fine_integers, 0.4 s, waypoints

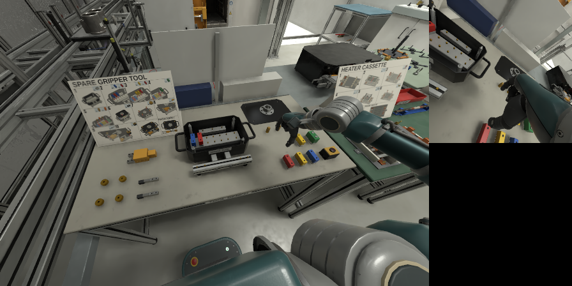R 404 -398 986, 0 1 -100, 100 -8 0, 48, tips 15 4 125, 15 90 125, 6 44 74, -10 40 66, -22 39 59. Base. Head -17 52. Camera 123 -27 1423, 59 -18 -79, -29 -96 0
40371,-39779,98619,-23068,-21225,-144,4804,1489,385,12459,1484,9021,12539,604,4356,7392,-984,4033,6572,-2163,3926,5905,0,0,0,-2947,9083

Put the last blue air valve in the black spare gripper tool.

33977,-53129,97627,-23070,-21234,-113,4829,1496,317,12463,1517,9019,12607,605,4437,7321,-988,4049,6577,-2142,3925,5907,2,-10,0,-2944,9081
